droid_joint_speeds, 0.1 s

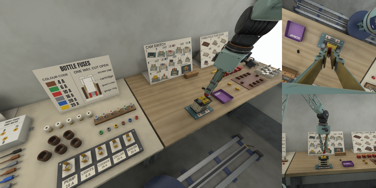R joints -1 15 120 0 45 121, 609 9 178, 0 0 -100, -86 50 0, 13. Torso joints 22. Base. Camera 55 238 602, 65 24 -72, 35 -94 0

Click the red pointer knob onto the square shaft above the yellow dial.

[-0.01, -0.01, 0.08, -0.07, -0.07, 0.84, 0.96, 0.000, 0.000, 0.000, 0.00]
